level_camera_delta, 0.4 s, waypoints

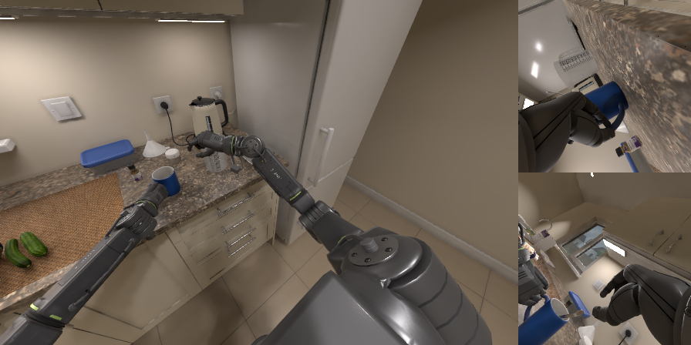R -213 318 479, -75 62 23, -64 -77 -2, 8, tips 13 24 104, 13 55 105, 5 35 61, -8 34 53, -19 33 48. L -389 458 427, -77 33 55, -58 0 -81, 0, tips 14 -33 104, 14 -49 106, 6 -38 53, -9 -36 47, -18 -35 42. Camera 518, 0 65 76, 100 0 0

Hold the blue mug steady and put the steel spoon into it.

R519494496500500500501t500500500i500499499m500501501r500500502l500500501 L500500500500500500501t501490497i501512496m500500500r500501500l500500500
